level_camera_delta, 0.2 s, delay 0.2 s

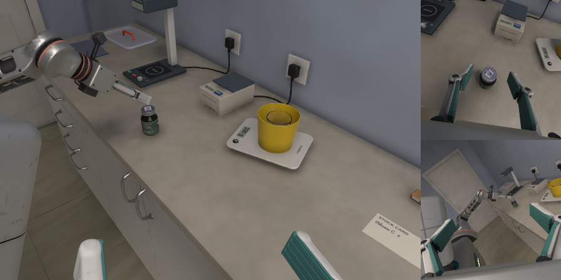R -4 197 133, -36 7 93, 87 38 31, 144. L -216 460 811, 50 68 54, 73 0 -68, 74. Camera 1520, -1 61 79, 100 1 0

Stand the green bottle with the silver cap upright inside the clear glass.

R500500500500500500501 L508522508500500500500
